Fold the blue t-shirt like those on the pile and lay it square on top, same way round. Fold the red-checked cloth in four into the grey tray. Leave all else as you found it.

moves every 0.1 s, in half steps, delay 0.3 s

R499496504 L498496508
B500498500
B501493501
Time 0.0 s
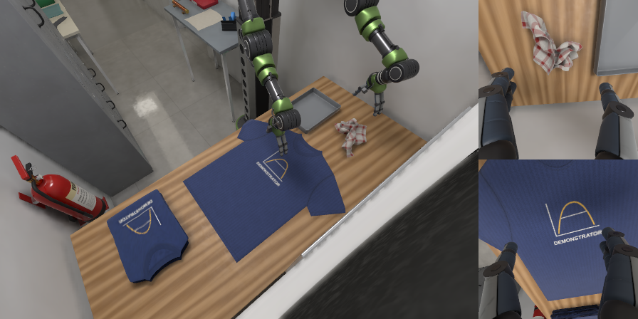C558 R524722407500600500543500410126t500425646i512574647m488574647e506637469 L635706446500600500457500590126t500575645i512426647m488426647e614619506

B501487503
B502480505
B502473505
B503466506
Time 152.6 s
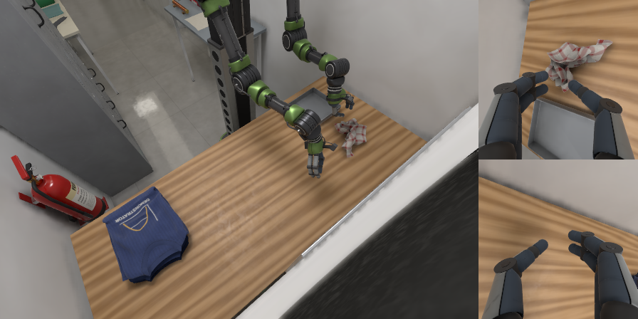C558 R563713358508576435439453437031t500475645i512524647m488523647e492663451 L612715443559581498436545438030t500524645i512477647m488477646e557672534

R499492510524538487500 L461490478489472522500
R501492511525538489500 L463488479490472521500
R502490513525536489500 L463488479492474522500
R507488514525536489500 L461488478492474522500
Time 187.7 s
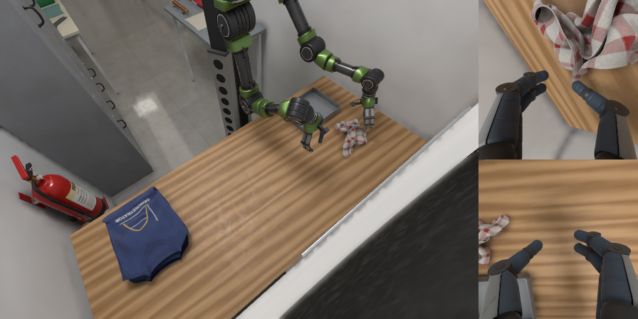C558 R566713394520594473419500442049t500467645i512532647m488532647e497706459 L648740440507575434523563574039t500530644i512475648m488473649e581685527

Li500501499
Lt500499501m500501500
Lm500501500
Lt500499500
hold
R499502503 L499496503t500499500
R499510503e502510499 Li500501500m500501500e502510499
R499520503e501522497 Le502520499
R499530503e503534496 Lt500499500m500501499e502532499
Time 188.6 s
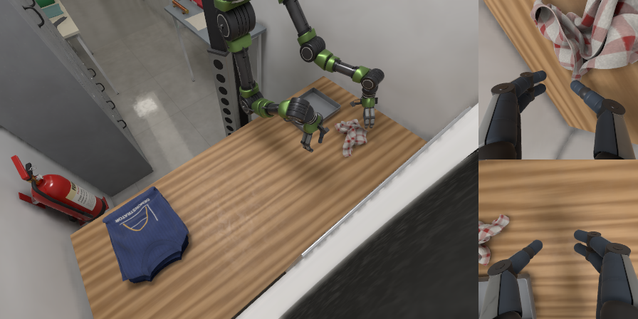C558 R566713394520594473419500442049t500467645i512532647m488532647e497706459 L648740440507575434523563574037t500528645i512474647m488473647e581685527

R498538501e503540496 Le504538498
R498542501e503546496 Le504542498
R499544503e501546497 Le505542497
R499542503e502546499 Le505540497
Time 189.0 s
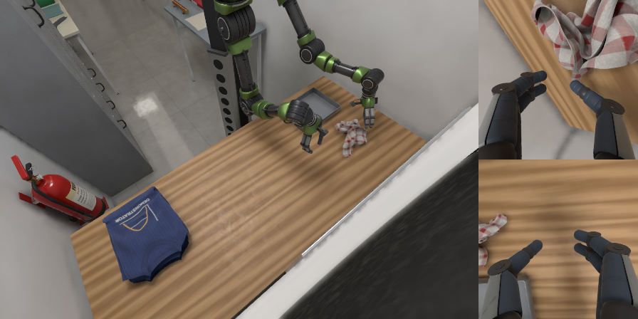C558 R566717394520594473419500442049t500467645i512532647m488532647e497708459 L648740440507575434523563574035t500527645i512474647m488475647e581687527

R499538503e502540499 L499498503e505536497
R499532503e502534499 Le505528497
R499522503e502524499 L499500503
hold
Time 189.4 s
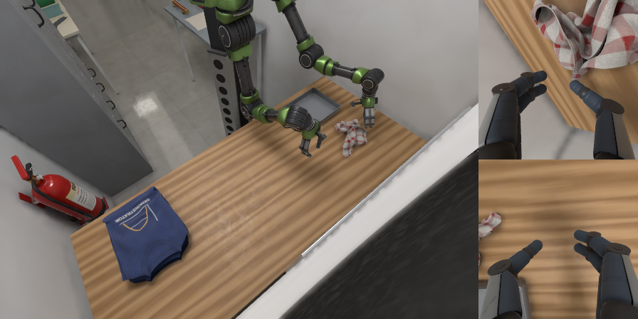C558 R566725394520594473419501442049t500467645i512532647m488532647e497716459 L648740440507575434523563574035t500527645i512474647m488475646e581695527

hold
hold
L497500504505502497500t500499500i500502500m500501500
L496500502512502493500t500497500i500503500m500502500
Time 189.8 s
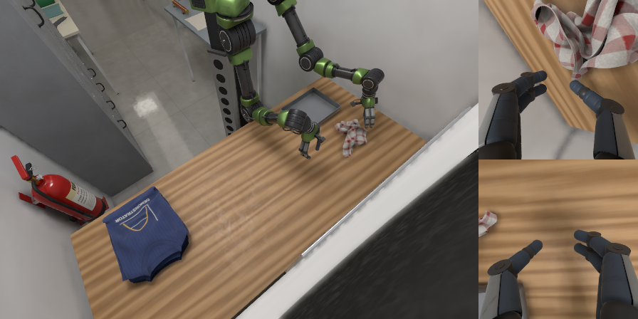C558 R566728394520594473419500442049t500467645i512532647m488532647e498721459 L648740440507575434523563574035t500527645i512474647m488475646e581699527

L495500503518504492500t500490498i500508498m500507499
L495500503524504489500t500497499i500503499m500502499
L494500501527504487500t500502500i500499500m500499500
L494500501531506485500t500504501
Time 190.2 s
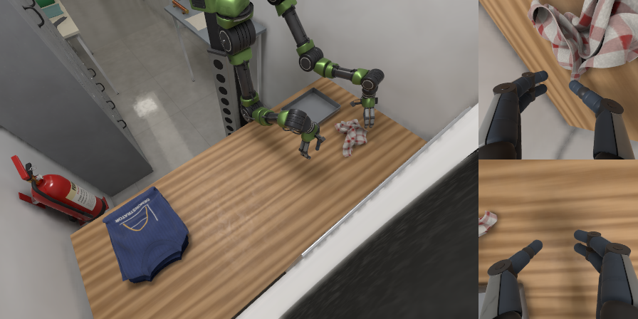C558 R566728394520594473419500442049t500467645i512532647m488532647e498721459 L648740440508577437525560576031t500525645i512477647m488476646e581699526

L494502501533506486500t500503501i500497501
L494502501533506486500
L495502503533506486500
L495502503532506484500
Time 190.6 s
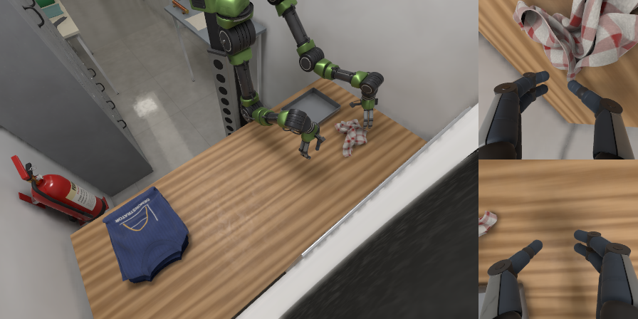C558 R566728394520594473419500442049t500467645i512532647m488532647e498721459 L647741440512585449531546583029t500524645i512478646m488477646e581696522

L493502504531506485500
L492500502529504486500
L495502503525504488500
L496500502522504490500
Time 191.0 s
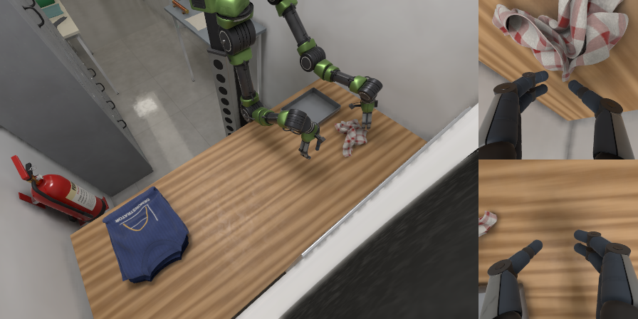C558 R566728394520594473419500442049t500467645i512532647m488532647e498721459 L647742441518592465537526589031t500525645i512477647m488476646e580691516

L497502504
hold
hold
L497498504
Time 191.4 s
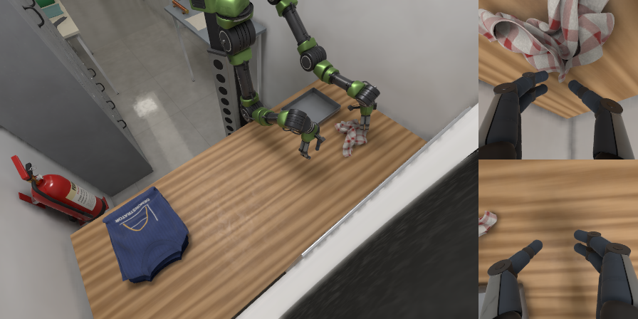C558 R566728394520594473419501442049t500467645i512532647m488532647e498721459 L646743441523595478540511591031t500525645i512477647m488476646e579687511

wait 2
L501504502
L504510503497500499500
L507516501496500500500
L510518501494500501500
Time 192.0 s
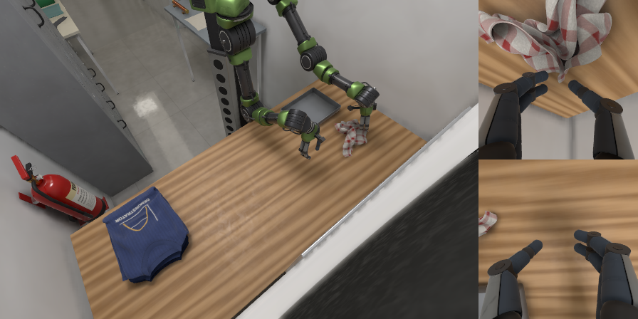C558 R566728394520594473419501442049t500467645i512532647m488532647e498721459 L646743441524595480541509591031t500525645i512477647m488476646e579686510

L510522501492500502500
L509524500492500502500
L509526500494500501500
L510526497
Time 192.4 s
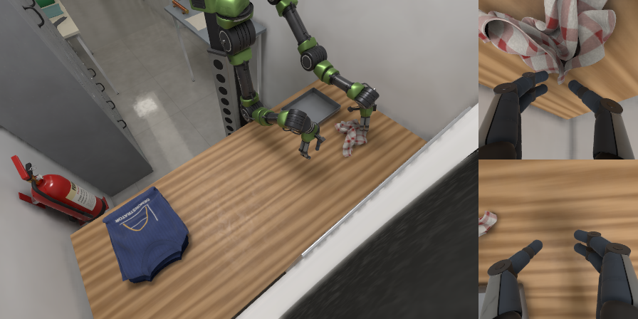C558 R566728394520594473419501442049t500467645i512532647m488532647e498721459 L647745441523595478541511591031t500525645i512477647m488476646e579685510

L508526498
L505524497
L504522498
L502518499
